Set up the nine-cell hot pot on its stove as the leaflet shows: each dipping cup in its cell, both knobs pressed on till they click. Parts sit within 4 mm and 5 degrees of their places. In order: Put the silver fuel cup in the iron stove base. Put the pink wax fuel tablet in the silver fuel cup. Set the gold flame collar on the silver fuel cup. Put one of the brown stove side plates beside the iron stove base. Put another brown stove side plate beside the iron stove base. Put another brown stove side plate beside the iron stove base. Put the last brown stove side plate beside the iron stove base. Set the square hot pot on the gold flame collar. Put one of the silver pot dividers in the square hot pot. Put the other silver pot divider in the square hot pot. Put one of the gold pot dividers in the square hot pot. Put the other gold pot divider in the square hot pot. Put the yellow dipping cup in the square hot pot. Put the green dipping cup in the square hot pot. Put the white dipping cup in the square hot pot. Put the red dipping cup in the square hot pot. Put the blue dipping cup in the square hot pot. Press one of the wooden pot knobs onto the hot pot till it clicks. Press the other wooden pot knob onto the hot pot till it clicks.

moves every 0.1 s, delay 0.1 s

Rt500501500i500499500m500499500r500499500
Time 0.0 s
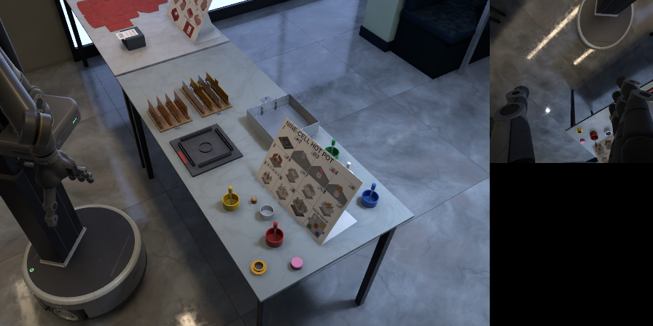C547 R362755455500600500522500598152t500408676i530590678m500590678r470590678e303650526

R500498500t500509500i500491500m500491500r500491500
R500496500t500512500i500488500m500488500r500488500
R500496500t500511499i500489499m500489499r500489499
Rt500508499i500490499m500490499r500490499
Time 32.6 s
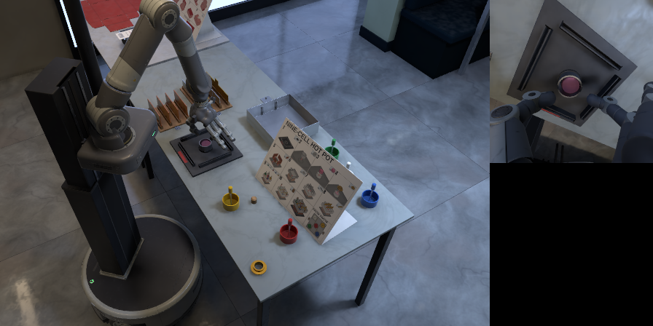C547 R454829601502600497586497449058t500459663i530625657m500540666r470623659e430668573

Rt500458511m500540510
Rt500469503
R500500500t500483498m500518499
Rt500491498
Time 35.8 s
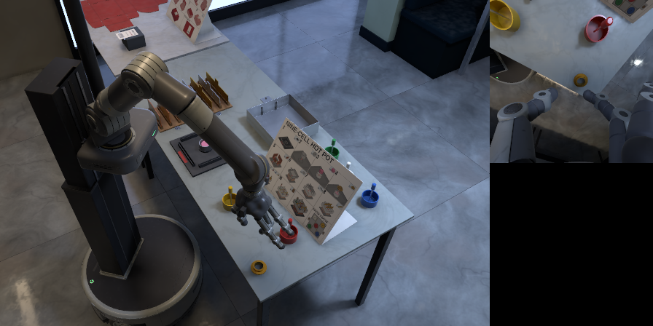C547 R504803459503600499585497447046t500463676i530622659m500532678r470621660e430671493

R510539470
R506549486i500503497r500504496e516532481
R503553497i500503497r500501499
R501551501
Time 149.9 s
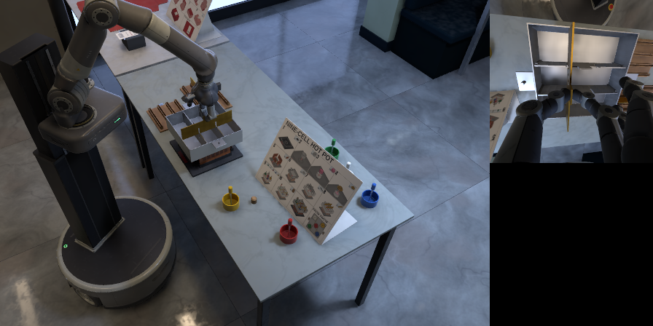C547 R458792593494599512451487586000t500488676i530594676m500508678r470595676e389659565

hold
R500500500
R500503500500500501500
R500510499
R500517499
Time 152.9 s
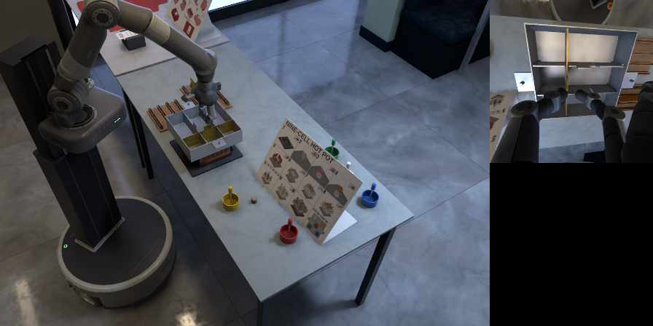C547 R457791595494599512454487588014t500480676i530624658m500517678r470625657e388659565

R492500555500524500500
R491506561500527501500e499502532
R491509562500528500500
R491511562500528500500
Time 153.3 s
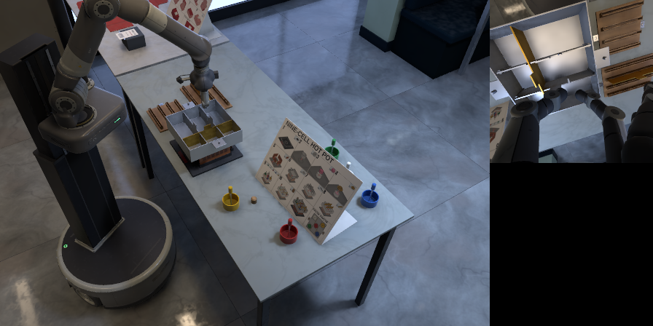C547 R454790617498599513486487598014t500480676i530625657m500517678r470625657e386658575

R491511561500527500500
R491511561500527500500
R491511562500528499500
R490512562500528499500
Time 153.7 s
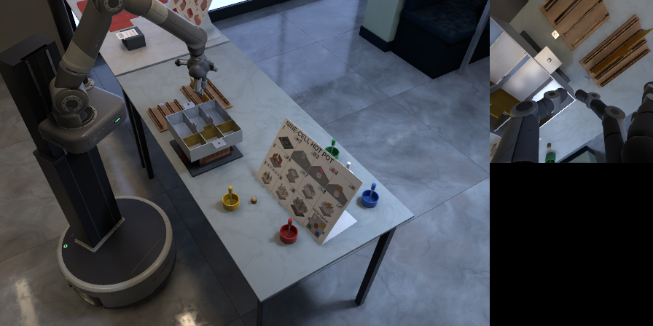C547 R451795644502599511528489595014t500480676i530625657m500517678r470625657e387662592

R490512561501527499500
R491513561501527500500
R492516560500527500500
R492520557500525499500
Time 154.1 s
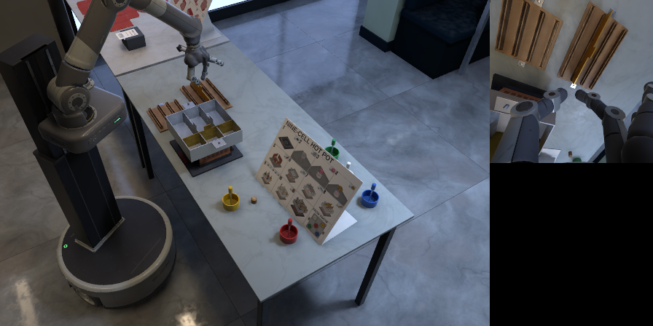C547 R447800671507599509565489575014t500480676i530625657m500517678r470625657e385670611

R493523551501522499500e490531544
R495526533501515499500e495527532
R498529516501508499500e501521519
R501531504e506518512
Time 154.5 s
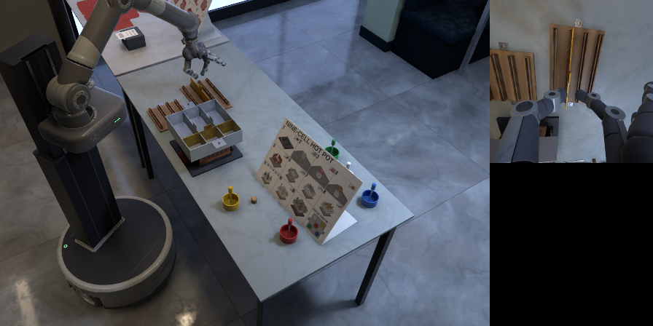C547 R443810692509599505585489551014t500480676i530625657m500517678r470625657e382683630

R501533500
R500529499
R500523499
R500512499
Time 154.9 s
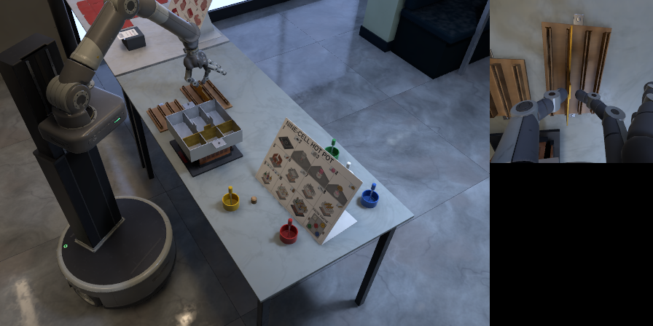C547 R443824694510599505587489549014t500480676i530625657m500517678r470625657e385691634

hold
hold
hold
hold
Rt500505500m500496500
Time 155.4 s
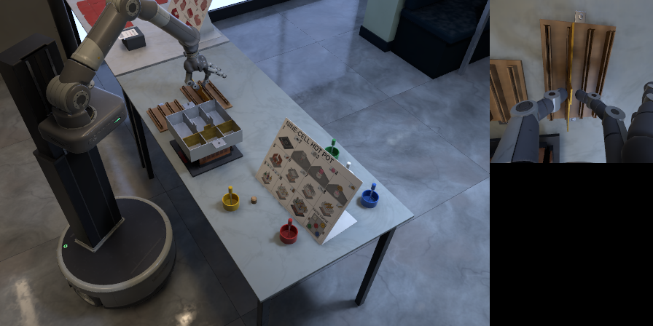C547 R443827693510599506586488549014t500480676i530625657m500517678r470625657e386693635

hold
hold
Rt500505500m500496500
Rt500505500m500496500
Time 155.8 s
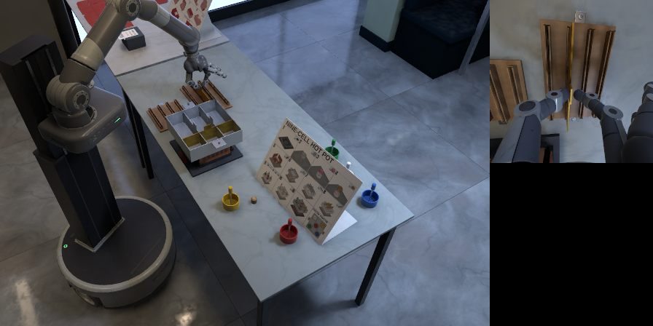C547 R443827693510599506586488549006t500485676i530625657m500514678r470625657e386693635

Rt500505500m500496500
Rt500502500m500499500
Rt500503498i500498502m500494497r500498502
Rt500507496i500493506m500487494r500493506
Rt500510495i500493506m500483492r500493506
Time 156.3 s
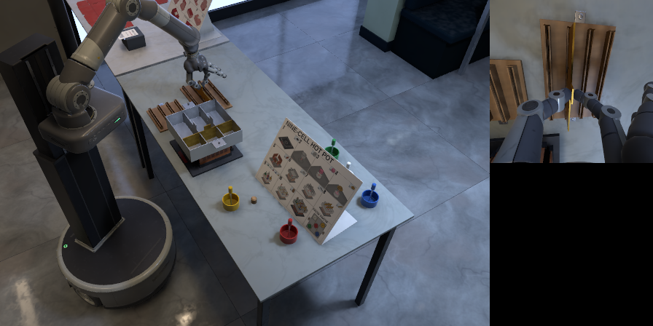C547 R443827693510599506586488549000t500488676i530625657m500511678r470624657e386693635

Ri500492506r500492506
Rt500510496i500492506r500492506
Ri500492506r500492506
Ri500492505r500492505
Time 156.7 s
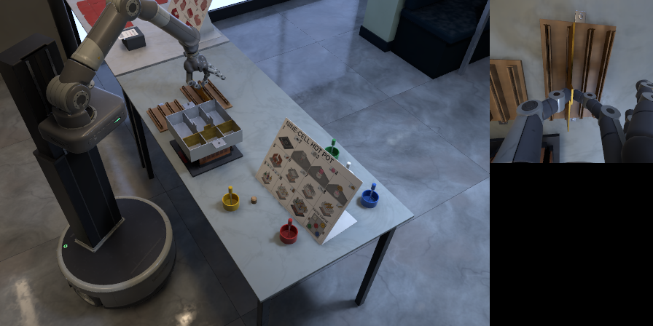C547 R443827693510599506586488549000t500489675i530615665m500510677r470615665e386693635

Ri500492505r500492505
R500495500i500492505r500492505
R500487500i500492505r500492505
R500477499i500492504r500492504
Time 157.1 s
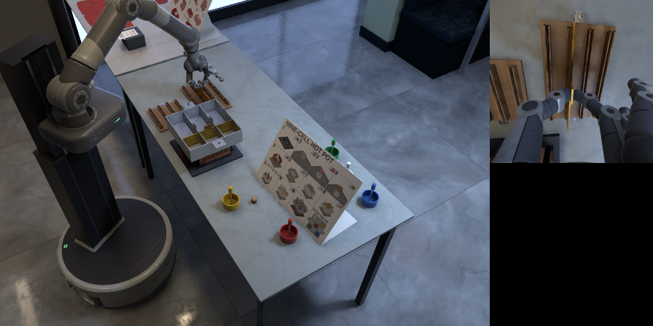C547 R443827693510599506587488549000t500489675i530605671m500510677r470605671e386692635

R500468499
R500459500
R499449500i500496501r500497501
R499445494499497501500
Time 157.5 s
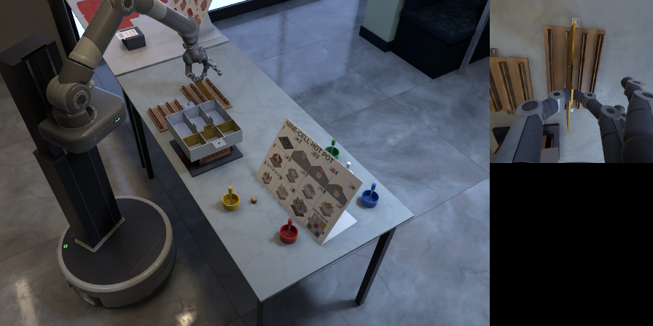C547 R444813693510599506586488549000t500489675i530597675m500510677r470597675e383685631

R501449484499492501500
R502458470500485500500
R503466456500477500500
R503475447500472500500
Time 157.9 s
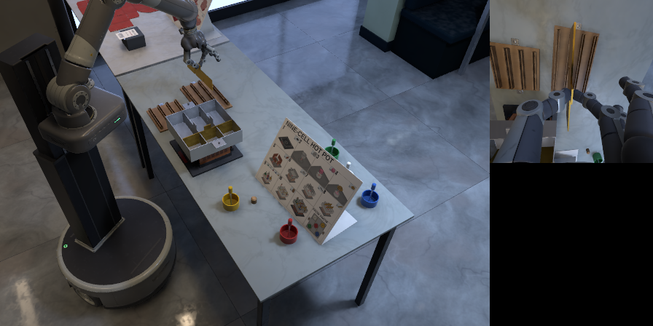C547 R444792687510599507580488559000t500489675i530594676m500510677r470595676e379672619

R504483444500470500500
R504490444499470501500e500481462
R504493445499470501500e500485466
R503495445500470501500e500488466
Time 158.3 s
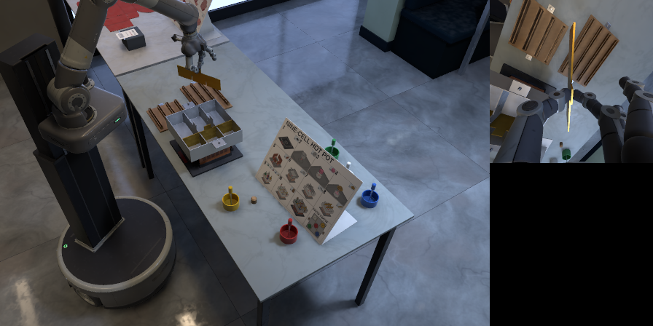C547 R445783663506599511546487588000t500489675i530594676m500510677r470595676e379661600

R504495443500471500500
R504495444500471500500
R504495445499470501500
R504497446499470501500
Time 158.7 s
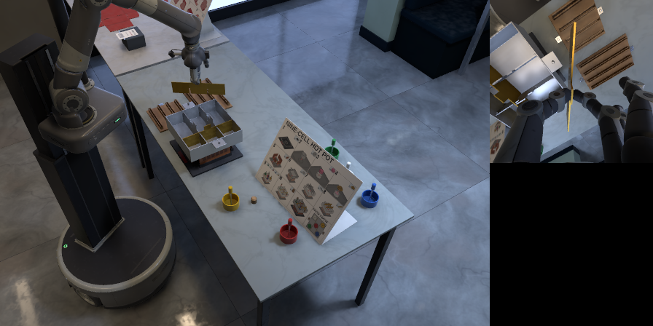C547 R447781639501599514503486599000t500489675i530594676m500510677r470595676e378656585

R504499446500470501500
R503502452500474500500
R502507463500480500500
R502513478499488500500
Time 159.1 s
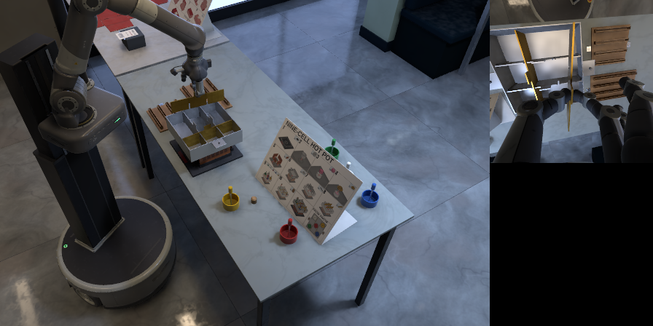C547 R448780616495599513461486591000t500489675i530594676m500510677r470595676e378654575

R501519491499495501500
R500517498
hold
hold
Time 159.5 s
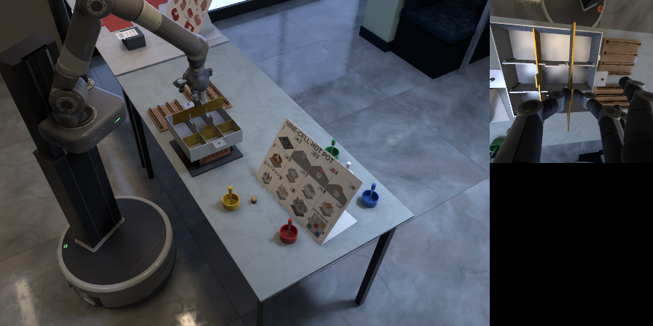C547 R448787610492599512451486586000t500489675i530594676m500510677r470595676e382656574

hold
hold
R500500500498500499500
R500501500497500498500
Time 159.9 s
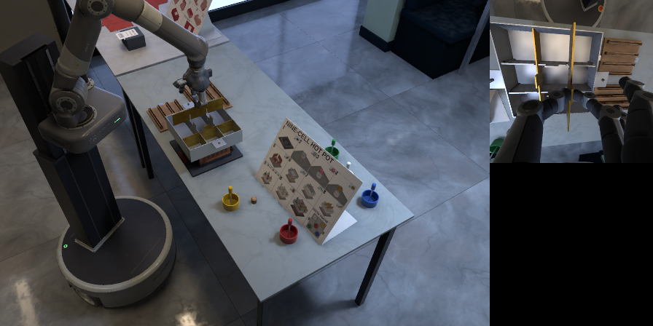C547 R448788610492599512451486586000t500489675i530594676m500510677r470595676e382656574

R500503500
R500506500
R500507500
R500506500
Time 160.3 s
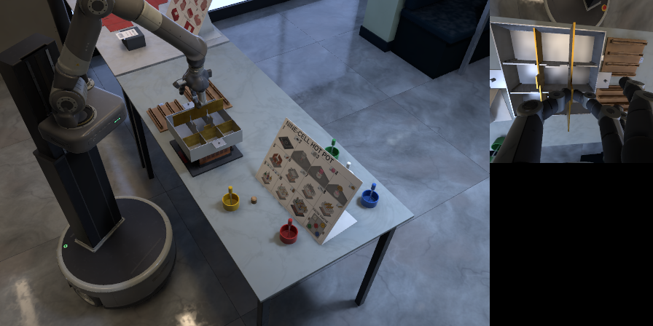C547 R448789610494599509451489586000t500489675i530594676m500510677r470595676e383656575

R499504500
hold
hold
hold
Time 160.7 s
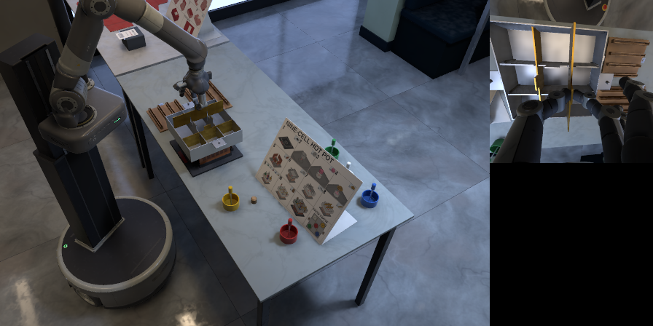C547 R448791610494599509451489586000t500489675i530594676m500510677r470595676e384657575

R500500500
R500503500
R500510500
R499517500
R499522500
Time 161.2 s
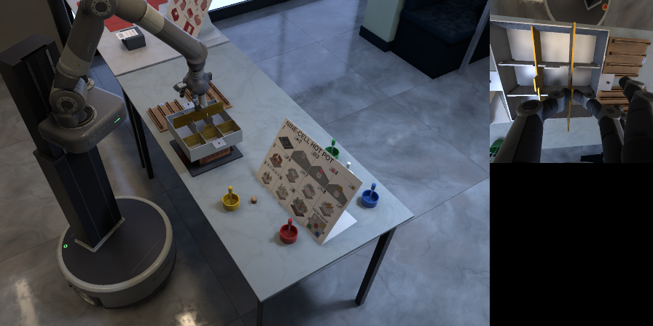C547 R448793610494599509451489586000t500489675i530594676m500510677r470595676e385658575

R500523500
R500521500e512508507
R500517500e509507506
R500509500
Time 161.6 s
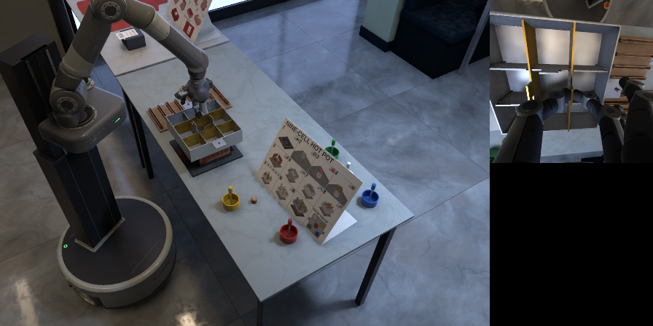C547 R448803610494599509451489586000t500489675i530594676m500510677r470595676e391661577

R500502499
hold
hold
Rt500508497m500489496
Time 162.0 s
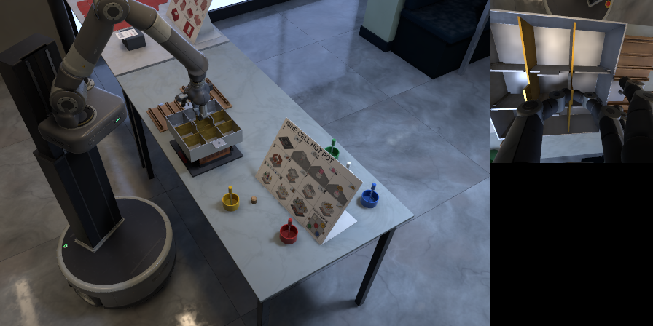C547 R448805610494599509451489586000t500489675i530594676m500510677r470595676e392662578

Rt500503499m500496499
Rt500499500m500501500
Rt500498500m500502500
Rt500496500m500503499
Rt500495500m500503500
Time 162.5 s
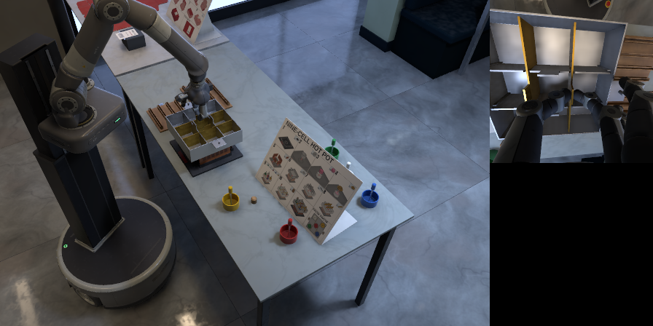C547 R448805610494599509451489586001t500488675i530594676m500512678r470595676e392662577

Rt500486500i500514493m500512500r500514493
Rt500485500i500517491m500513501r500520489
Ri500521488r500520488
Ri500514490m500506500r500515489
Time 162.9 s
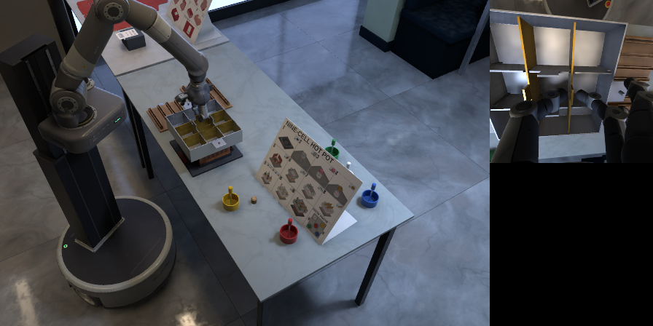C547 R448806610494599509451489586021t500477676i530605671m500522678r470607670e392662578

Ri500512491m500503500r500510492
Ri500509493r500507494
R500498500
R500490500
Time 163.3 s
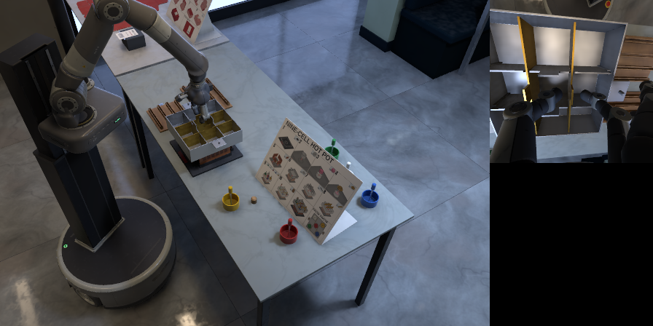C547 R448806610494599509451489586033t500471675i530622659m500527678r470622659e392662578

R500480500
R499470500r500501499
R500466498
R504471489499500500500
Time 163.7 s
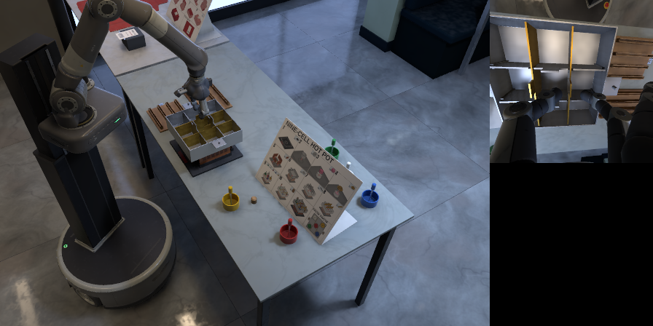C547 R448797610494599509451489586033t500471675i530625657m500527678r470624658e387659576

R509479477
R515489462
R520495449499501500500
R521501443499501499500
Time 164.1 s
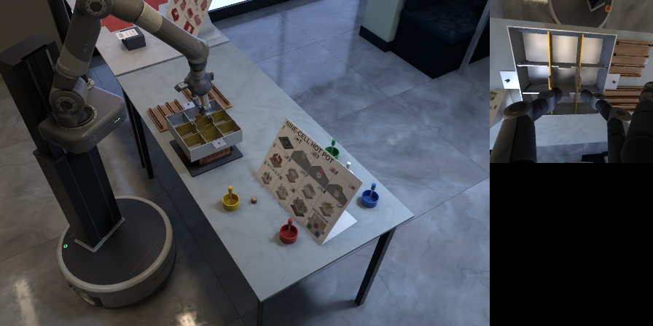C547 R452788600495600508451490586034t500471675i530625657m500527678r470624657e382656572

R522504442499501499500
R522506443498501499500
R522507443e516509486
R522507442498501499500
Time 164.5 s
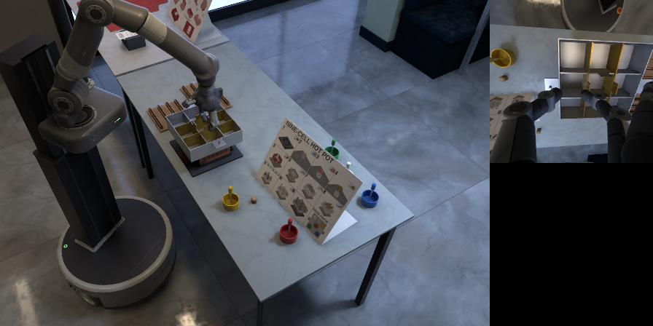C547 R461789575496600507452492587034t500471675i530625657m500527678r470624657e387658564

R522507442
R521508442499501499500
R522509442498501499500
R522511444498501499500
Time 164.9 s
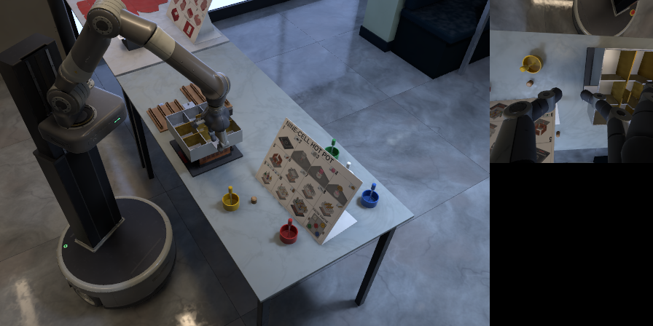C547 R471792550496600506453493588034t500471675i530625657m500527678r470624657e395664556

R521513446498501499500
R518518452
R514523462499501498500
R508529479e515518491
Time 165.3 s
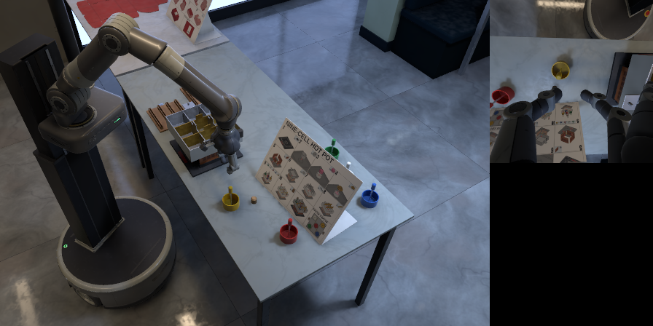C547 R480798526497600504454495588034t500471675i530625657m500527678r470624657e403673545

R503532494
R500529501
R500523501
R499512500
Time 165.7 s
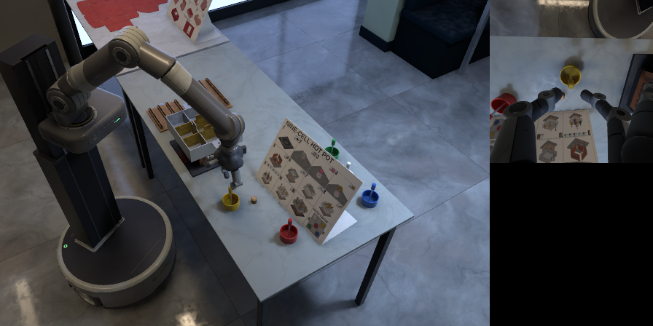C547 R482811521498600503454496589034t500471675i530625657m500527678r470624657e409681542

R500503500
hold
hold
R500508501
